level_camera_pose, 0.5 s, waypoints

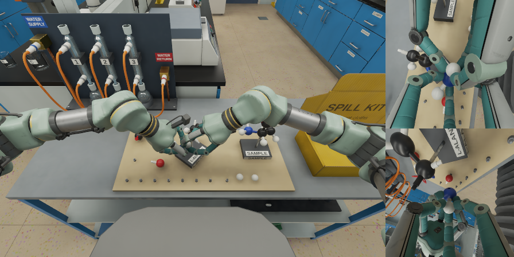R -13 457 339, -72 69 0, -3 -3 -100, 16, tips 0 -16 144, 11 10 144, -15 6 146. L -35 483 345, 50 85 17, 58 -18 -80, 24, tips 0 19 144, 13 -13 144, -20 -12 146. Base. Head 0 48. Camera 1386, 0 75 66, 100 0 0
R497614335428569500497497400016t500500500i500500500m500500500 L491621336550585517558482420024t500500500i500500500m500500500 B500500500 E500500

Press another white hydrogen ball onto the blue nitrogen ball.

R499612334429570500497497400019t500525485i471480475m535482472 L492619336551584518557482420023t500471481i467525469m541525463
